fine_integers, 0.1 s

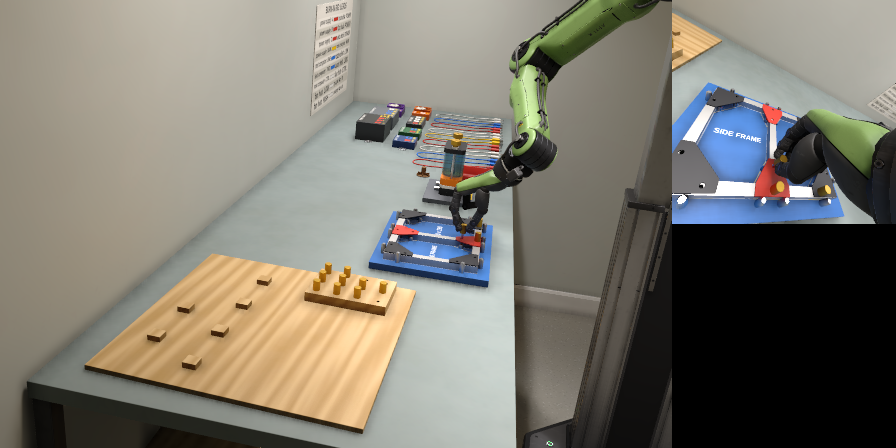R 165 -470 66, 1 -5 -100, -30 -95 5, 3, tips 15 38 124, 24 56 126, 6 55 124, -11 43 56. Base. Camera 1591 -343 592, -90 -26 -36, -31 95 7
16486,-47027,6648,30534,-4659,244,274,1452,3796,12373,2449,5613,12564,649,5527,12444,-1071,4269,5564,0,0,0

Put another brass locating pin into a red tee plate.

16470,-47182,5836,30470,-5059,234,0,1767,4984,11978,2209,4827,12241,630,5033,12244,-1074,4272,5557,1,-1,2
